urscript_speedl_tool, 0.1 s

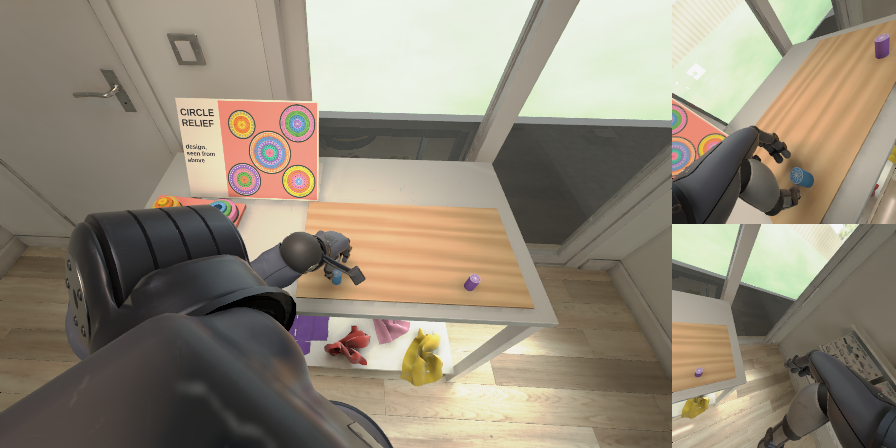R 405 261 143, 0 100 0, 76 0 66, 96, tips 15 -12 123, 21 106 124, 4 106 125, -13 107 122, -28 104 102. L 1 626 361, 0 100 0, -47 0 -88, 41, tips 15 -19 124, 24 -74 126, 7 -75 125, -10 -40 66, -22 -40 59. Base. Head 49 52. Camera 711, 0 79 62, 100 0 0

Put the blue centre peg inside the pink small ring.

speedl(in_tool([0.000, 0.000, 0.000, 0.00, 0.00, 0.00]), a=5) # right
rq_move(0) # right
set_thumb([0.000, 0.000, 0.000]) # right
set_index([0.000, 0.000, 0.000]) # right
set_middle([0.000, 0.000, 0.000]) # right
set_ring([0.000, 0.000, 0.000]) # right
set_little([0.000, 0.000, 0.000]) # right
speedl(in_tool([0.000, -0.002, 0.075, 0.00, 0.00, 0.00]), a=5) # left
rq_move(147) # left
set_thumb([0.000, 0.000, 0.000]) # left
set_index([0.000, 0.000, 0.000]) # left
set_middle([0.000, 0.000, 0.000]) # left
set_ring([0.000, 0.000, 0.000]) # left
set_little([0.000, 0.000, 0.000]) # left
set_base([0.000, 0.000, 0.00])
set_head([0.00, 0.00])
